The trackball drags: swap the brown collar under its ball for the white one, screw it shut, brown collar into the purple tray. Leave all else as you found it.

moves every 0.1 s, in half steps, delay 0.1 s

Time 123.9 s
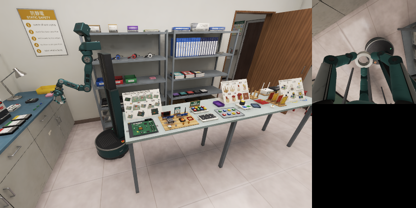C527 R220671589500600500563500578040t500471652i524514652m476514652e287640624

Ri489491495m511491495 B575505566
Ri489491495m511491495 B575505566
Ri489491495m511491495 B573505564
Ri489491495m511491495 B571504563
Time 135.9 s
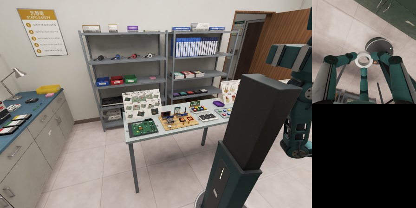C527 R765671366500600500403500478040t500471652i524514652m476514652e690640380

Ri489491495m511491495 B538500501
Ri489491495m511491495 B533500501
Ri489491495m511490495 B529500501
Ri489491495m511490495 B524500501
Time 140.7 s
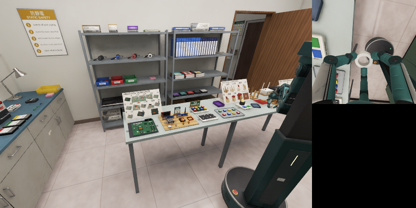C527 R798671554500600500495500400040t500471652i524514652m476514652e765640486

Ri489491495m511490495 B534503557
Ri489491495m511490495 B531503553
Ri489491495m511490495 B527502548
Ri489491495m511490495 B524502539
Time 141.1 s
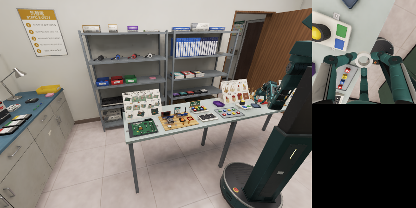C527 R782671574500600500511500401040t500471652i524514652m476514652e759640503

R502498496i489491495m511490495 B520502533
Ri489491495m511490495 B517502528
Ri489491495m511490495 B513501521
Ri489491495m511490495 B510501515
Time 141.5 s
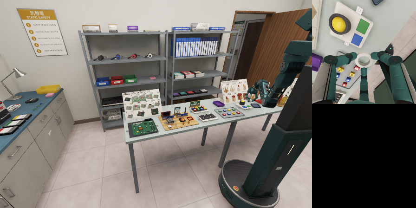C527 R768671587500600500523500403040t500471652i524514652m476514652e755640513

Ri489491495m511490495 B506501509
Ri489491495m511490495
Ri489491495m511490495
Ri489491495m511490495
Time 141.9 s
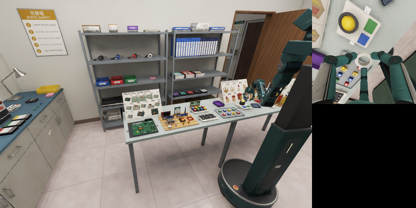C527 R764671591500600500527500404040t500471652i524514652m476514652e754640516

Ri489491495m511490495
R502500501i489491495m511490495
Ri489491495m511490495
Ri489491495m511490495
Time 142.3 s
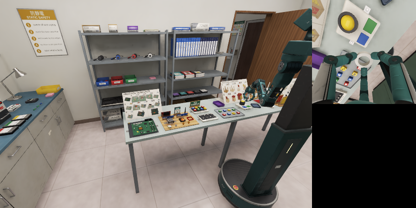C527 R764670591500600500527500404040t500471652i524514652m476514652e754640516

Ri489491495m511490495
Ri489491495m511490495
Ri489491495m511490495
Ri489491495m511490495 B500500500
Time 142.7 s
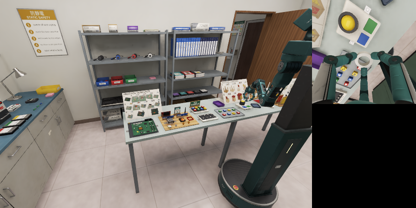C527 R764670591500600500527500404040t500471652i524514652m476514652e754640516

R500510493500494500500i489491495m511490495
R500528479500484500500i489491495m511490495
R500550463500470500500i489491495m511490495
R502568448500458500500i489491495m511490495
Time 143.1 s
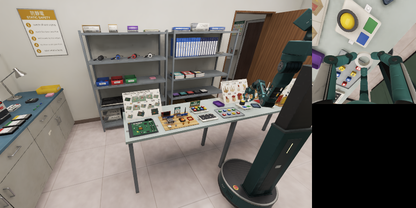C527 R764673589500600500532500405040t500471652i524514652m476514652e753640514

R501578441500454500500i489491495m511490495
R501580445500456500500i489491495m511490495
R499576461500466500500i489491495m511490495
R500570479500482500500i489490495m511490495
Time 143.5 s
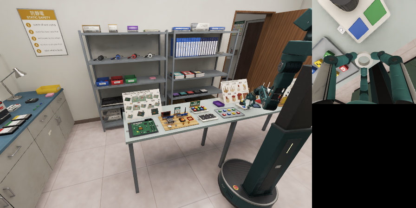C527 R764688578500600500559500420040t500471652i524514652m476514652e751642503

R501556494500494500500i489490495m511490495
R501542498i490491496m510491496
R500524500t500505499i495496498m505496498
Rt500499500i499500500m501500500
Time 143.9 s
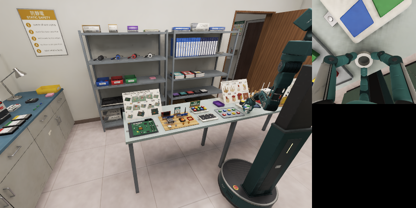C527 R764701575500600500566500425040t500471652i524514652m475514652e751642501

Ri501500500m499500500
Rt500499500i501501500m499501500
Rt500498500i502501500m498501500
Rt500497500i503502500m497502500
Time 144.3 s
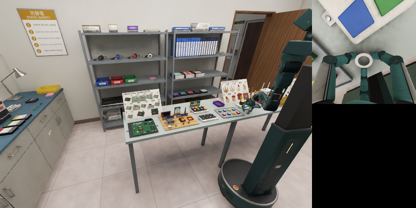C527 R764702575500600500566500425044t500469652i526515652m474515652e751642501

Rt500495500i506503500m495503500
Ri506504500m494504500
Ri506503500m494503500
Ri504502501m496503501
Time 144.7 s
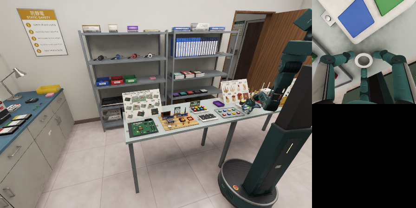C527 R764702575500600500566500425055t500464652i531518652m469518652e750642501

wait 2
R500502500
hold
Ri500500501m500500501
R500486500
R500464500t500498500i502501500m499501500
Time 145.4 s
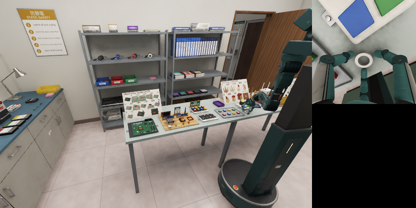C527 R764702575500600500566500425058t500464652i533519652m467519652e751642501

R501442514500506500500t500492501i505503500m495503500
R504430532497516501500m495503499
R509426553494526499500
R512430571491536500500t500498500
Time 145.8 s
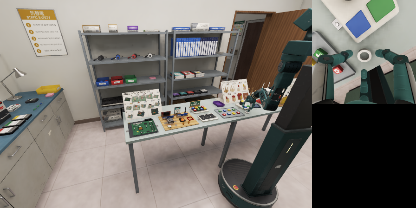C527 R764691578500600499562499421068t500458653i537521653m463521653e751642504

R514438584491542500500
R516448590492546498500
R514460593493548496500
R513474595491550495500
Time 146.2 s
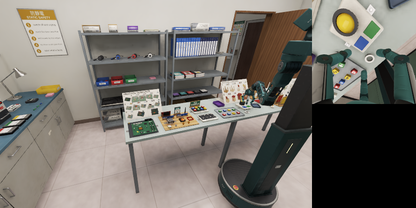C527 R767679592500600494541494409072t500456653i538522653m462522652e756638522

R512492588491546495500
R511512573493538496500
R509534549498526496500
R503554523499512497500
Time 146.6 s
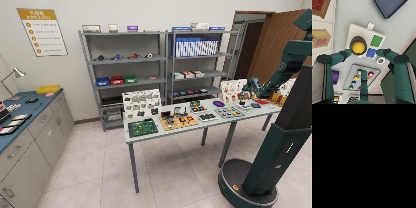C527 R770676613499599486504486401072t500456653i538522653m462522652e758630540

R500560504
R499556497t500501499i499499499
R499546497t500503499i497498499m503499500
R501534498t500506499i492496498m507496499
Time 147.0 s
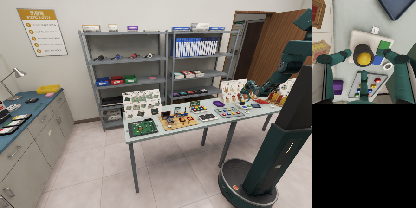C527 R771687616500599485499485401071t500456653i538522653m462522652e758628542

R500520500t500504500i496498500m504498500
R500508500t500504501i497498501m504498501
Rt500504501i497498501m503498501
Rt500504500i496498500m504498500
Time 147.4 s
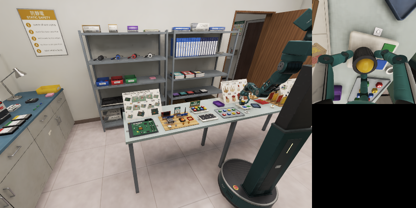C527 R771692615500599485499485401060t500461652i533519652m466519652e758628542

Rt500505500i499499500m505497500
Rt500501500m505497500
hold
Rt500509497i488493496m510494496
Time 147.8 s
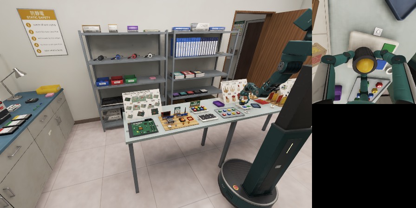C527 R770692615500599486499486401054t500464653i532518653m471517653e758628542

Rt500520493i475486490m522487490
Rt500530487i465480480m533481480
Ri465480480
hold
Ri466480481
Ri466480481
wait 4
R502496501
hold
hold
R502496501500482500500
R500496500500462500500
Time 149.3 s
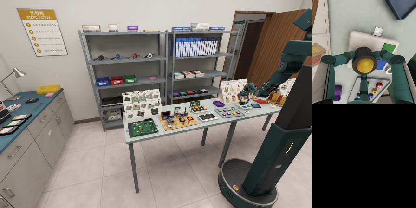C527 R770692615500599486499486401050t500466652i530517652m473516652e758629541

R500496500500440500500
R500496500500422500500
R500496500500404500500
R501496498499394502500
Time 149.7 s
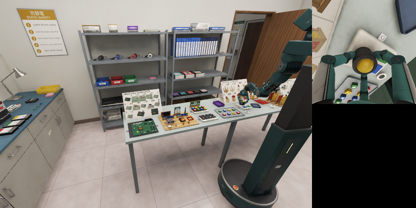C527 R770692615506599487537486408050t500466652i530517652m473516652e759628542

R501496498499390502500
R501496498500390500500
R501496498500390500500i466479481
R503496499498390499500i466479481
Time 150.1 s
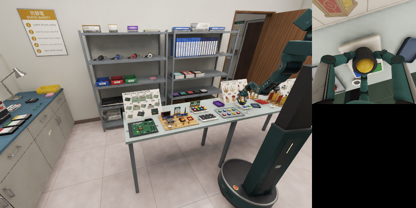C527 R771692615512599493586486451050t500466652i529517652m473516652e762623548

R503496499498390499500i466479481
R502496501498390499500i466479481
R502496501498390499500i466479481
R502496501498390499500i467479481
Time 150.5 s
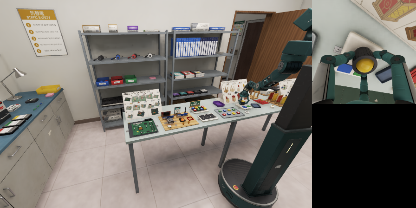C527 R771692615513599506592486537050t500466652i529517652m473516652e764615557

R502496501498390499500i467479481
R502496501499390497500i467479481
R502496501501390498500i467479481
R502496501501390498500i467479481
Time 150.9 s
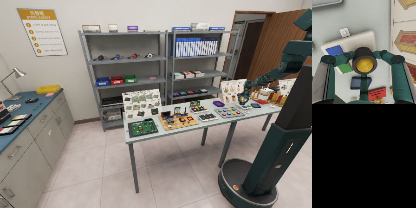C527 R771692615505599513538486591050t500466652i529517652m473516652e763606564

R502496501501390498500i467479480
R501496503501388498500i467478480
R501496503501390498500i467478480
R501496503501390498500i467478480
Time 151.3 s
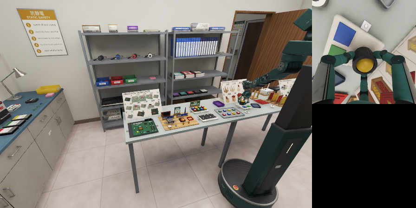C527 R771692615495599514471486594050t500466652i530517652m473516652e758610562

R501496503501390498500i467478480
R501496503501390498500i467478481m532482482
R499496502503392499500i467478481
R499496502502392501500i467478480
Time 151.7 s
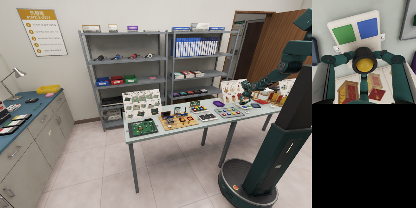C527 R771692616487599506412486545050t500466652i530517652m473516652e755618555

R499496502502390501500i467478480
R499496502502390501500i467478480
R499496502500390500500i467478480
R499496502500394500500i467478480
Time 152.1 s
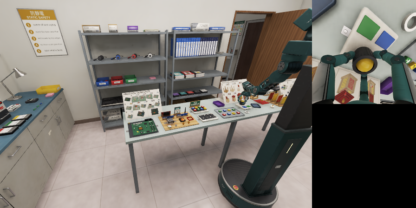C527 R771691616486599495406486468050t500466652i530517652m473516652e754625547

R500496500502406501500i467478480
R500496500502424501500i467478480
R502496501500456500500i467478480
R502496501500484500500i467478480
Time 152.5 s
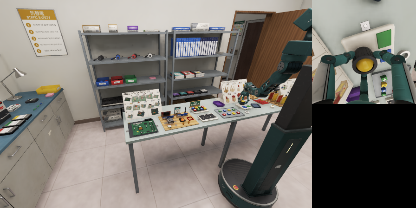C527 R771691616494599488456486411050t500466652i530517652m473516652e756628542

Ri467478480
Ri467478480
Rt500522492i474482487m525486488
Rt500507498i491494497m509495497
Rt500499500i501500500m499500500
Rt500499500
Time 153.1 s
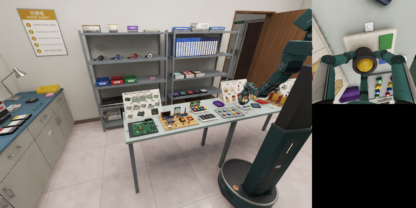C527 R771691616495599487462486408051t500466652i530517652m472516652e756629542

Rt500498500i501500500m499501500
Rt500498500i501500500m499501500
Rt500494500i504502500m495503500
Ri504503500m494504500
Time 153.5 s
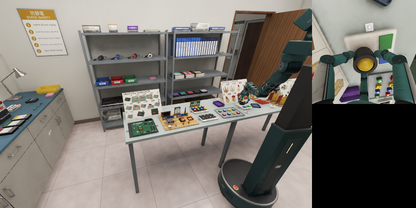C527 R771691616495599488462487408056t500464652i533519653m469518652e756628542

hold
Ri501501500m498501500
R499500497500508500500
R501502498499546502500
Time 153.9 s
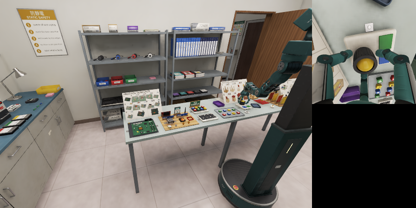C527 R771691616495599487462486409067t500459652i536521653m464521652e756628542

R502502497499588502500
R503500499500610500500
R502500501501616498500
R500500500498616499500
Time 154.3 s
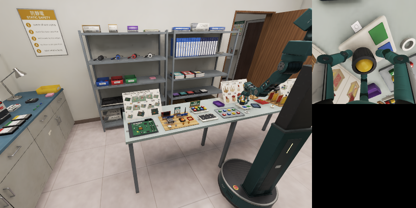C527 R771691615489599490428485432067t500459652i536521653m464521652e755627544

R501498498500616500500
R501498498500616500500
R500500500500616500500
R500500500498614499500
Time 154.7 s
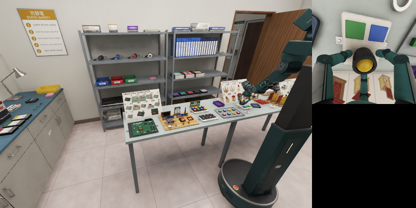C527 R771691615486599502401485509067t500459652i536521653m464521652e755621552

R498500499498614499500
R498498499500614500500
R498498499500616500500
R500500500500616500500
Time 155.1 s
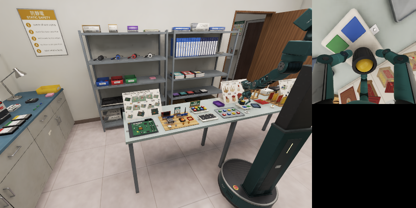C527 R771691615493599512449486585067t500459652i536521653m464521652e757612560

R500498500500614500500
R500498500500614500500
R498500499502616501500
R500500500502616501500
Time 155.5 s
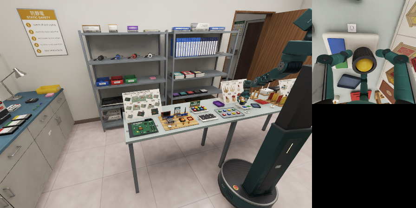C527 R771691615504599514519486597067t500459652i536521653m464521652e761607564

R498500499499606502500t500502500i497498500m502499500
R499500502499568502500t500504500i495497500m504498500
Rt500504500m504498500
R500500500502504501500t500504500i495497500m504498500
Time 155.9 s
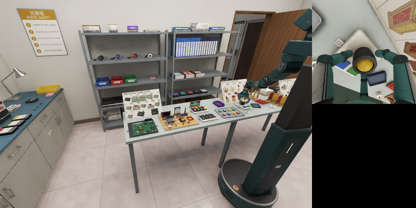C527 R771691615512599507584486553063t500460652i534520653m465520652e764612559

Rt500504500i495497500m504498500
Rt500504500i495497500m504498500
Rt500501500i500500499m501500500
Rt500509497i486492495m513492495
Rt500520493i473485487m526485488
